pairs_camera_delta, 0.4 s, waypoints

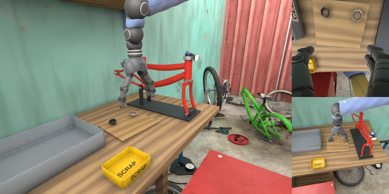R -36 1 737, 4 95 32, 70 -26 67, 147, tips 0 -86 178, 15 84 179, -15 84 179. Base. Camera 1169, -4 -95 -32

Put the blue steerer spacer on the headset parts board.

position x=+58 y=-96 z=-22 rotation rx=-0.3 ry=-1.1 rz=-0.7 grip=-28 thumb thumb_x=+0 thumb_y=+12 thumb_z=-1 index index_x=+0 index_y=-18 index_z=-1 middle middle_x=+0 middle_y=-17 middle_z=-1 | base forward=+0 left=+0 turn_left=+0.0
